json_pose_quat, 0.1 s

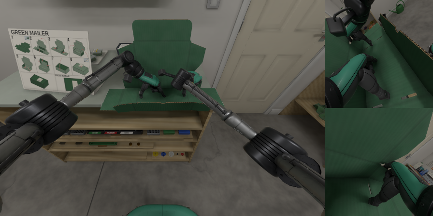R 670 -137 895, 31 -18 -93, 79 -50 36, 67, tips 14 -8 122, 15 103 124, 7 43 75, -10 40 66, -21 39 60. L 618 54 872, 1 1 -100, -9 100 1, 74, tips 14 14 121, 15 -107 123, 6 -44 74, -10 -41 66, -22 -39 60. Base. Head 0 39. Camera 134 1 1291, 69 1 -72, 1 -100 0
{"right": {"position": [0.670, -0.137, 0.895], "rotation": [0.155, 0.859, 0.478, 0.096], "gripper": 0.067, "thumb": [0.014, -0.008, 0.122], "index": [0.015, 0.103, 0.124], "middle": [0.007, 0.043, 0.075], "ring": [-0.010, 0.040, 0.066], "little": [-0.021, 0.039, 0.060]}, "left": {"position": [0.618, 0.054, 0.872], "rotation": [0.007, -0.046, 0.999, 0.003], "gripper": 0.074, "thumb": [0.014, 0.014, 0.121], "index": [0.015, -0.107, 0.123], "middle": [0.006, -0.044, 0.074], "ring": [-0.010, -0.041, 0.066], "little": [-0.022, -0.039, 0.060]}, "base": [0.000, 0.000, 0.000], "head": [0.008, 0.686]}

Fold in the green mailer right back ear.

{"right": {"position": [0.674, -0.140, 0.874], "rotation": [0.172, 0.858, 0.475, 0.093], "gripper": 0.065, "thumb": [0.019, -0.008, 0.123], "index": [0.015, 0.098, 0.125], "middle": [0.006, 0.044, 0.074]}, "left": {"position": [0.617, 0.055, 0.852], "rotation": [-0.003, -0.043, 0.999, 0.006], "gripper": 0.059, "thumb": [0.019, 0.009, 0.123], "index": [0.020, -0.108, 0.122], "little": [-0.022, -0.039, 0.059]}}
